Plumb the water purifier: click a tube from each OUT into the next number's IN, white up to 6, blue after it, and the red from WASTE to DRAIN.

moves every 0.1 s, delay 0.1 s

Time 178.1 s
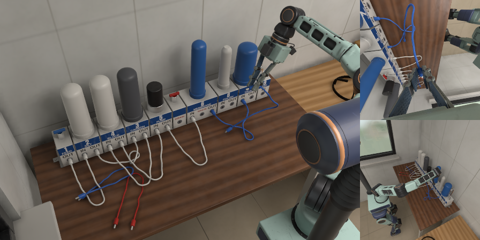C548 R573734517456587479544500410014e646684455

R515447507499535502500
R516450510500534501500e505470465
R517458514500534500500e501473466
R515493518500534500500
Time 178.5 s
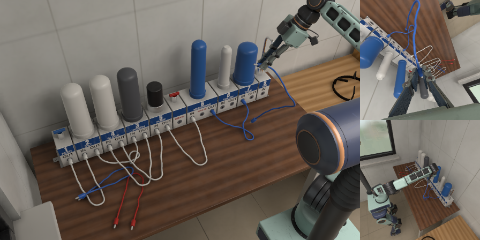C548 R581712522450586504492500400014e648670439

R512529521500535500500
R510549521500535500500
R509553519500536499500
R507554518499536497500
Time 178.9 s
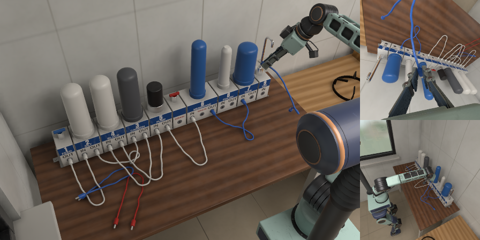C548 R586728530458586528443499418014e647663429

R506555519497535496500
R507558521495531495500
R508559523494525495500e474508532
R508559524494515495500e485520541
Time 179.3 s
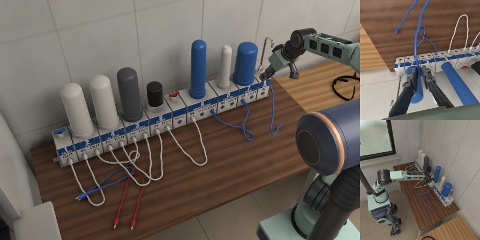C548 R589753539479591536412499453014e634661436

R509562524494508495500e492530545
R509565524495503496500
R508564524496500497500
R509563523
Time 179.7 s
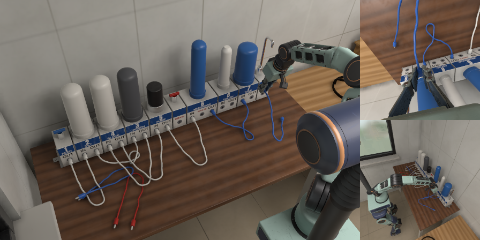C548 R593779550486595530408499460014e632676455

R508563523
R505557522
R500549521
R495539519
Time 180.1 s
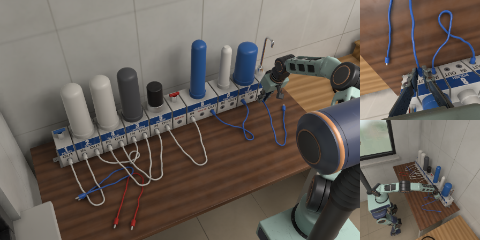C548 R596803560487595529408499460014e631693468

R492530517e492531517
R492519515
R494510511
R496504506
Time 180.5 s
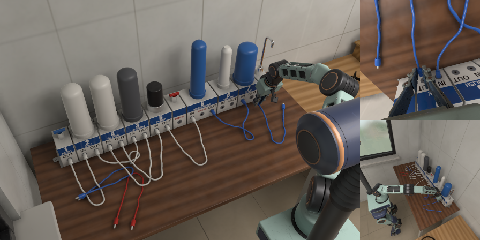C548 R593812566487595529409500459014e628704473

hold
hold
hold
R499501502
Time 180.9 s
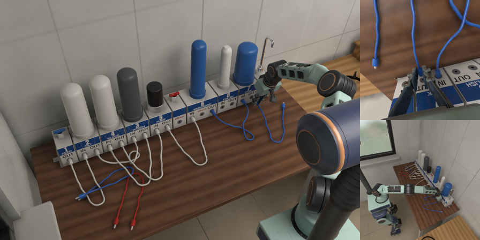C548 R592813567487595529409500459014e628704474

R498501504
R497500504
R498499503
R498499503
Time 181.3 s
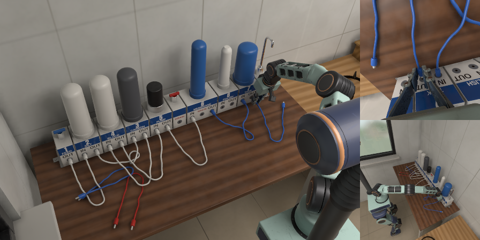C548 R592813569487595529409500459014e627706474

R498499504
R498499505
R498500504
R498500503
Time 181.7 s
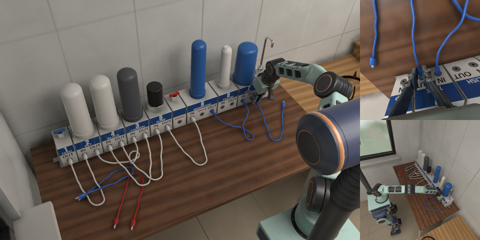C548 R591813570487595529409500459014e626707475

hold
hold
R497499505501500501500
R496498508
R495498510502500501500
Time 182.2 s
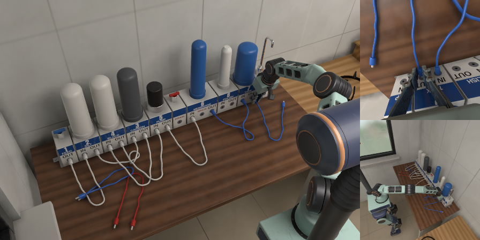C548 R591812571487595529409500459014e625708476

R494497511503500501500
R493497513504500501500
R493496515
R494496512504500502500
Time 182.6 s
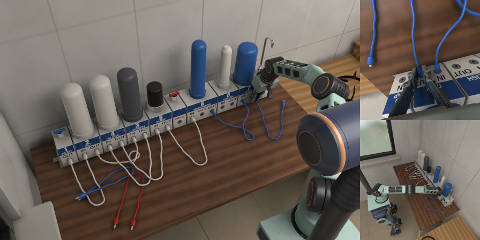C548 R590813572487595529409500459015e624710476

R495496511504500502500
R497496506503500501500
R499497502502501501500
R500497499501501500500
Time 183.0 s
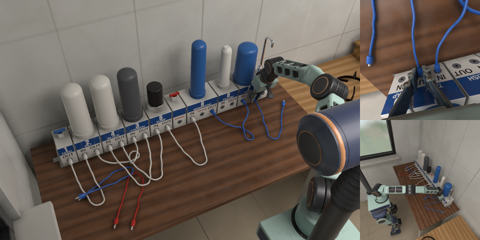C548 R590813573487595529409500459014e624710476

R501498497
hold
hold
R500498499
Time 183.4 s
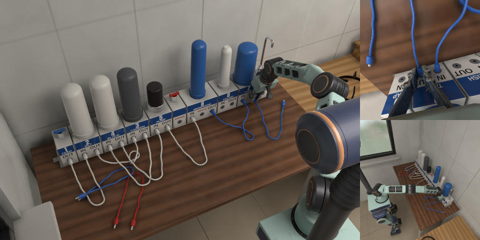C548 R590813573487594530409500459014e624709476

R499499501499500500522
hold
hold
R501501500
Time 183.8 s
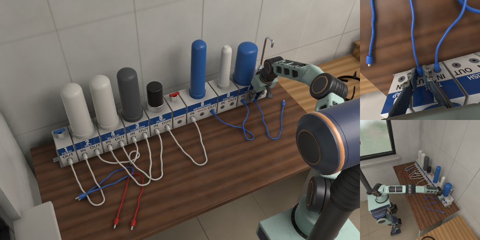C548 R589812573487595529409500459028e624710476

hold
hold
R500499499
R503491496
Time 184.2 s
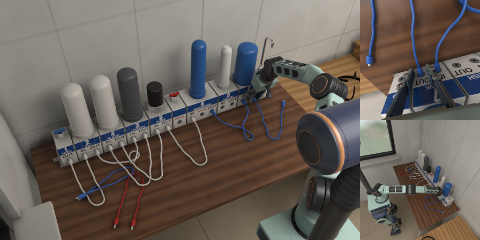C548 R590813573487595529409500459037e624709476

R508482494
R519475493501504500500
R529475495500511500500
R537479498499519500500
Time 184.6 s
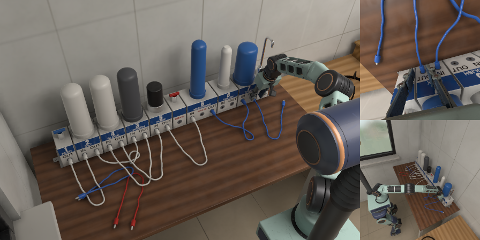C548 R596805570489594531407501464037e628700472

R539487500499526500500e502486494
R539495502499529500500
R539501503499528500500
R534505503499525500500
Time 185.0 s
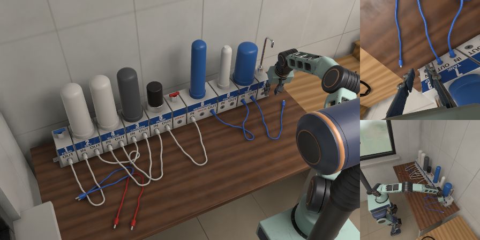C548 R613800570501595532400500502037e628696470

R528509501500520500500
R524511501500514500500
R519513501500508500500
R511511501500504499500
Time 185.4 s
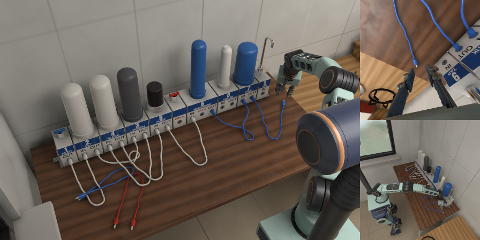C548 R625804571508595530404500529037e627699472

R505509500
R500505500
R500502500
hold
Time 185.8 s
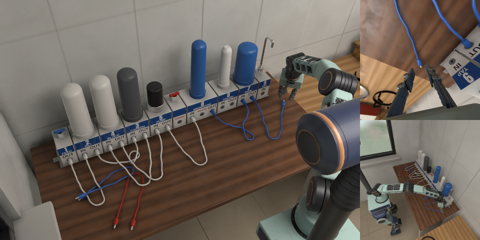C548 R627807571510595529405500531037e627700472

hold
R500507500499499501500
R500515499
R500521500499499500500
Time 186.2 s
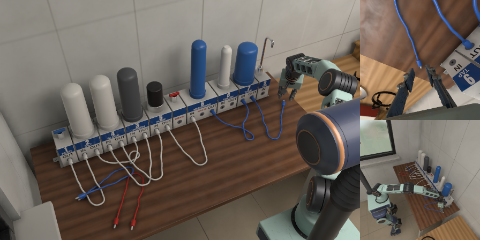C548 R627810571509595529405500530037e628703473

R499521500
R500520500
R501516500
R500511500
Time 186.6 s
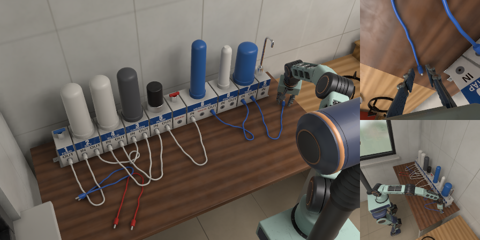C548 R627819571509596528404500530037e627708475

R499507500
hold
hold
R500502500500499500463
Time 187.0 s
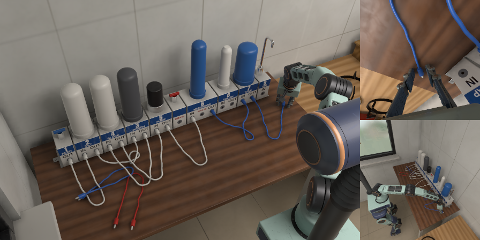C548 R627820571509595529404500529037e627709475

hold
hold
hold
hold
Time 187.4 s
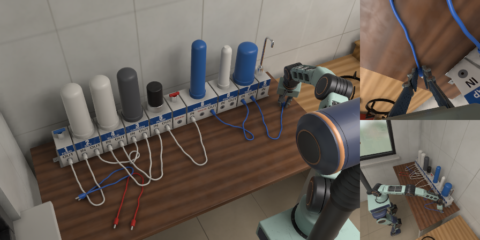C548 R627820571509595529404500529015e627709475

hold
hold
hold
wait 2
R500488500
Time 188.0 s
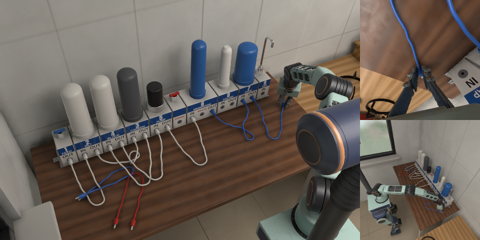C548 R627820571509595529404500529014e627709475

R499474499
R492458496500498500500e503474490
R483452493499494500500
R472453487499489500500
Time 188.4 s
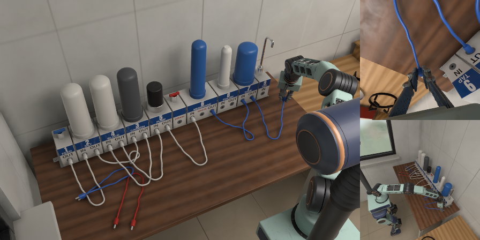C548 R623805569508595529403501525014e628698471

R460462482500485501500
R452476478500484500500
R448487477499484500500
R443495475499483500500
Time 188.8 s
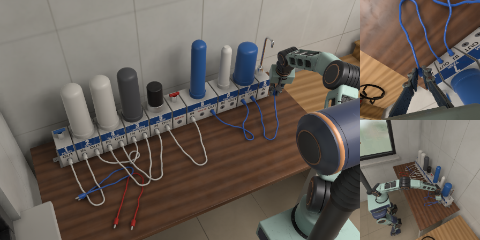C548 R603792561501595530400500501014e624685464

R445499475500483500500e490489494
R443502475500483501500
R445506475499483501500
R447513476500483500500
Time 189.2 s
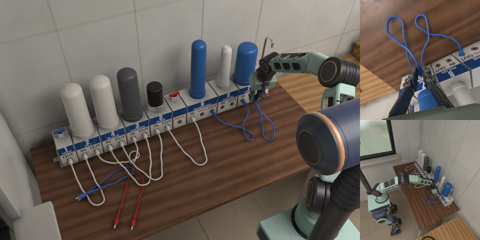C548 R578793550493595529403500475014e618681462

R450520479500485500500
R459528488500490500500
R468533498500494501500
R479532508
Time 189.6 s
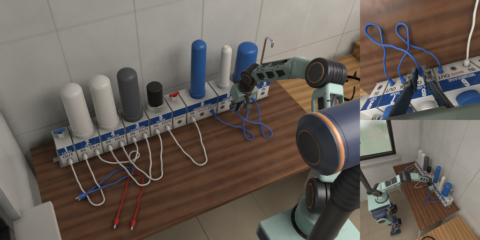C548 R560805544488595528409501459014e609686467

R488525515
R493516514
R496508511e498514508
R498502506
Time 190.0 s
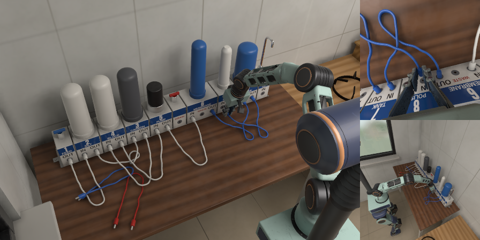C548 R556813550488595528409500459014e606695472

hold
hold
hold
hold
R499500502
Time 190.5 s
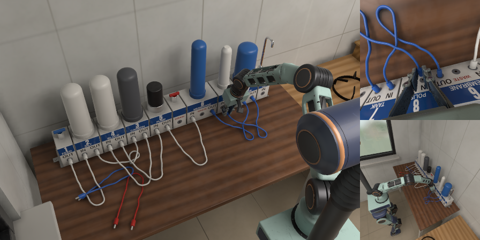C548 R556813550487595528409500459014e606695472

R498499503
R498499503
R498499503
R498499504
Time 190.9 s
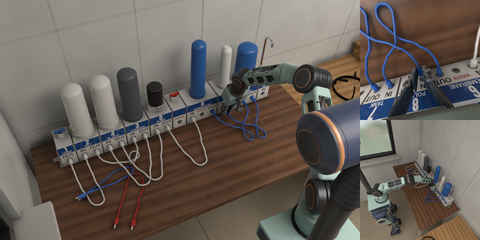C548 R555812552487595528409500459014e606696473

R498499504
R498500504
R498500505
hold
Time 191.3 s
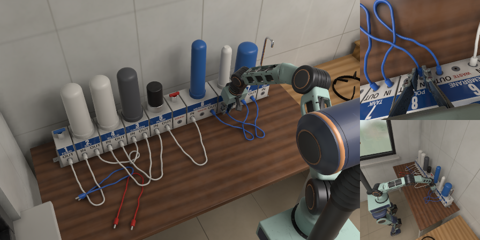C548 R554812553488595527409500459014e605698473

hold
R497499507
R495498510
R494498512502500501500
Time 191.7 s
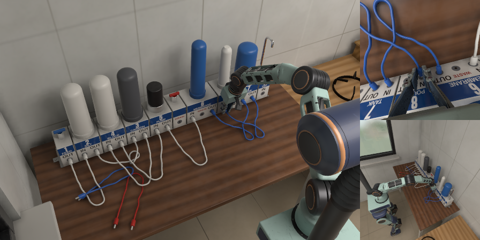C548 R554812554488596527409500459014e605699474

R494497512504500502500
R493496515
R492495516504500502500
hold
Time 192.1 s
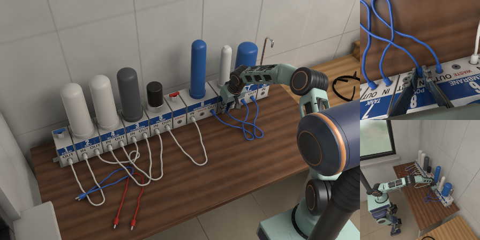C548 R554813555488596526409500459015e604701474

R493495514505500502500
R496495508504500501500
R499496502502500501500
R500497500
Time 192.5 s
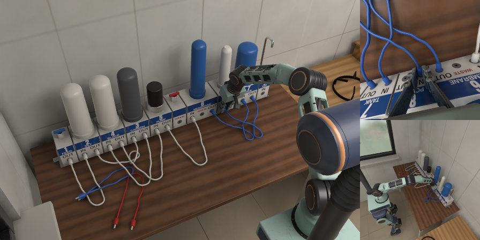C548 R553813556488595528409500459014e604700474

R501497498
R501497498500500500500
hold
hold
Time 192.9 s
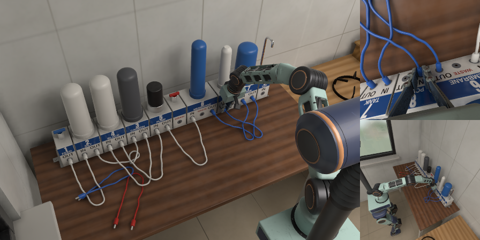C548 R553813556487595528409500459014e604700474

R500498500
R499499502500500500522
hold
hold
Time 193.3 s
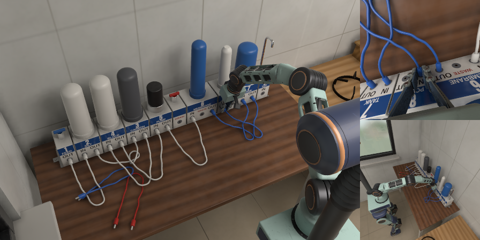C548 R553812556488595528409500459020e604700474

hold
hold
R499501501
R499499500
R501492495
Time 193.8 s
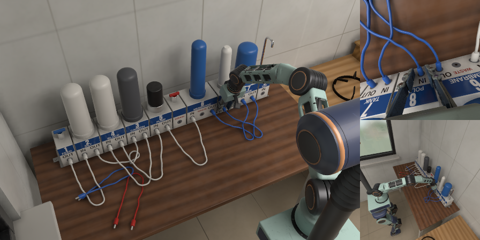C548 R553812556488595528409500459036e604700474

R505483488501500500500
R512476476
R516474468e518462479
R517477465
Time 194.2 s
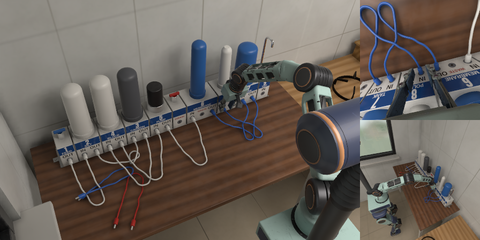C548 R556804549488595529409501459037e608687468

R517481465
R513486471
R510490477
R508493484
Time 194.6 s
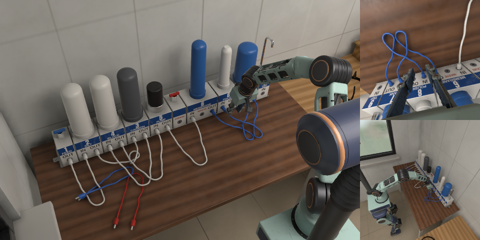C548 R562796535487595529409501459037e613675458

R504495490
R502498495
hold
hold
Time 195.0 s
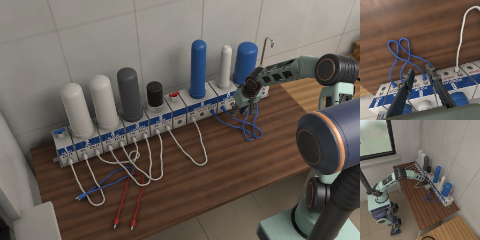C548 R564794531487595529409500459037e613672456

hold
B500501500
B500505500
B500512500
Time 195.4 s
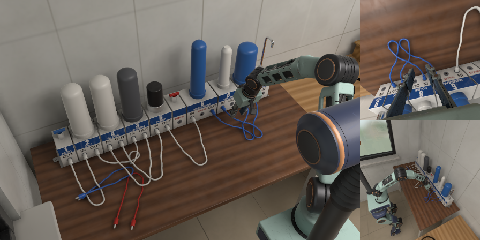C548 R564794531487595528409500459037e613673456

B500519500
B500524500
B500528500
B501531500
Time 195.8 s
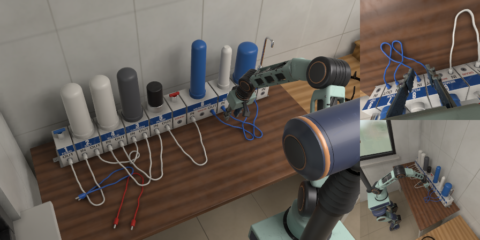C548 R554795527487595528409500459037e604673452

B501533500
B500534500
B500534500
B500532500
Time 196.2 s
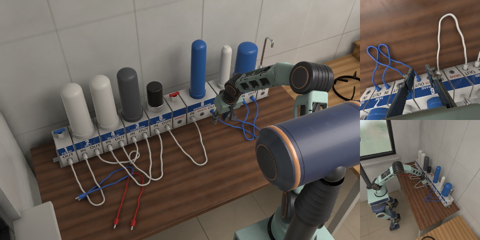C548 R540794521488595529409500459037e590673446

B500529500
B500525500
B501520500
B501514500
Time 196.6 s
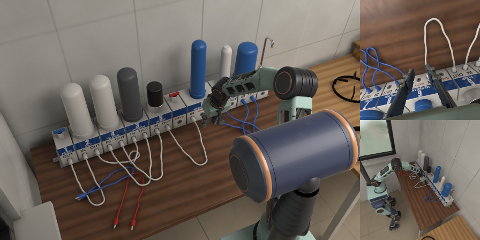C548 R530794517488595529409500459037e579672442

B500507500
hold
hold
hold
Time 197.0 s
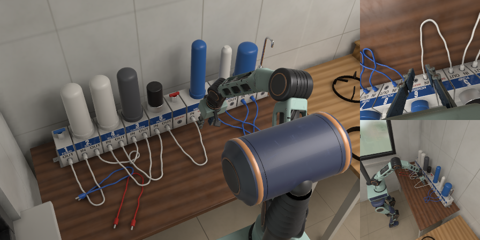C548 R528794516488595529409500459037e578672441

hold
hold
R490498494500499500500
R477496486500498500500
R464494478500493500500
